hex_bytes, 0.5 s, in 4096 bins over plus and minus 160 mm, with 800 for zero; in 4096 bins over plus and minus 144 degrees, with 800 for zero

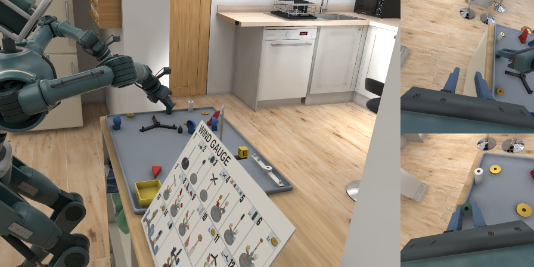R -106 571 1539, 45 74 50, 75 0 -66, 21. L -297 483 1631, 64 74 21, 32 0 -95, 36. Base. Camera 1450, 2 41 91, 100 -4 0

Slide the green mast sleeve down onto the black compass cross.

7E79C15247D980382AFF8800800800800800800AC3800800800
